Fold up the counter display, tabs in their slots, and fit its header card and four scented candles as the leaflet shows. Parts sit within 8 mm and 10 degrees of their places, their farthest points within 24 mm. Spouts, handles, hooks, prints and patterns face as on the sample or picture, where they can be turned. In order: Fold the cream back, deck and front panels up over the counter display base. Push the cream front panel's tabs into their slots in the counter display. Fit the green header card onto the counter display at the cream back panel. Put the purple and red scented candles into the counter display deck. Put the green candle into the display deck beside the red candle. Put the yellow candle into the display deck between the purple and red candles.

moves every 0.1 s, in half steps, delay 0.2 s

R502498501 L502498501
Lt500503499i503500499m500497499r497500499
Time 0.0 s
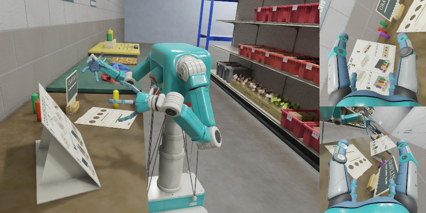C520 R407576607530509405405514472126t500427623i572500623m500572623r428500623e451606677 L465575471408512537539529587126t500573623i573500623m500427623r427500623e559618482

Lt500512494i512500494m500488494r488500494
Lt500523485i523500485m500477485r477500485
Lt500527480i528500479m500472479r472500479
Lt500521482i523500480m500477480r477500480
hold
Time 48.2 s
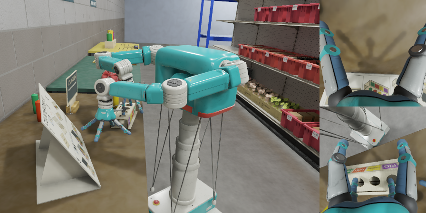C520 R475605535530595508417530453126t500428623i573500623m500570624r431500625e422558594 L446616480499600490599500486126t500605599i601500604m500396600r396500600e516563465

hold
hold
hold
hold
R504498500
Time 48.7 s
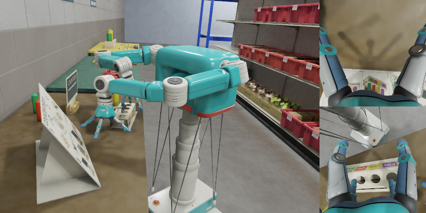C520 R475603536530595508417530453126t500427623i573500623m500572623r427500623e422556594 L446614479499600490599500486126t500605599i604500600m500396600r396500600e516561464

R506498501
hold
L502498501
hold
hold
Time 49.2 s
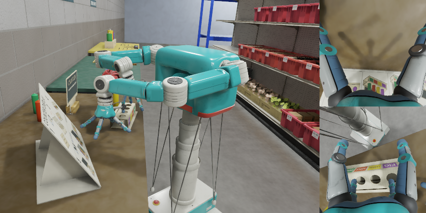C520 R475603536530595508417530453126t500427623i573500623m500572623r427500623e422557594 L446614479499600490599500486126t500605599i604500600m500396600r396500600e516561464

R495472501t500508500i492500500m500492500r508500500 L517490491501494505500t500495505i493500507m500507507r507500507e521514473
R484448500497498501500t500513500i488500500m500488500r512500500 L535480481506486510500t500489509i488500510m500512510r512500510e544516442
R465446493489492503500t500512500m500489500 L550474474510480515500t500490508i489500509m500511509r511500509
R441452493479486504500t500509500i491500499m500489500r510500499 L557470471510476518500t500495502i495500503m500505503r505500503
R419458491474482505500t500506500i490500500m500489500r510500500 L560468470512474519500i501500498m500499498r499500498
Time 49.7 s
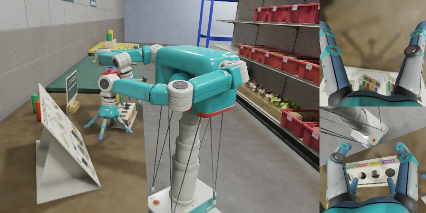C520 R472596535529595507417529452113t500437623i564500624m500563624r436500624e422553594 L451612476494600493600506493126t500594610i595500610m500405610r405500610e521563458

R407460489472480509500t500505500i489500500m500489500r511500500 L561466469513472522500t500502496i505500495m500495495r495500495
R403460487472480509500t500505500i489500500m500489500r511500500 L568464464513472522500t500495503i515500486m500485486r485500486
R402462488473480507500t500506500i489500500m500489500r511500500 L574462462512474519500t500489509
R402462488474482505500t500507500i489500500m500489500r511500500 L577460460514472520500t500488509
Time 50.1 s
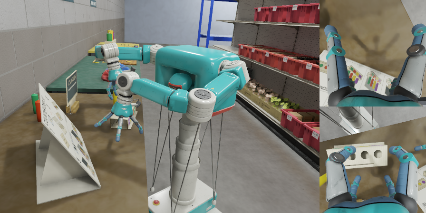C520 R454588532525596491424514436093t500445623i553500624m500551623r447500624e420549604 L463605469479598499597521514126t500592610i591500613m500409613r409500613e537565442

R402462488475484506500t500508500i489500500m500489500r512500500 L578458458513472522500t500487509e607508457
R409462488475482506500t500508500i488500500m500488500r512500500 L581456457513472522500t500486506e611506466
R413464490473482507500t500508500i488500500m500488500r512500500 L584456457512472519500t500489504
R417468490472480509500t500511500i487500500m500487500r513500500 L575460461512472519500t500491502
